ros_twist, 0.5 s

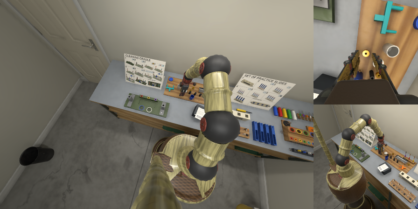R 624 131 64, 0 0 -100, 97 25 0, 43. Base. Camera 35 211 1015, 37 12 -92, 31 -95 0

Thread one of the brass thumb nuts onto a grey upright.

twist: {linear: {x: 0.001, y: 0.000, z: -0.050}, angular: {x: 0.00, y: 0.00, z: 0.00}}
gripper: {position: 0.017}
cmd_vel: {linear: {x: 0.000, y: 0.000}, angular: {z: 0.000}}
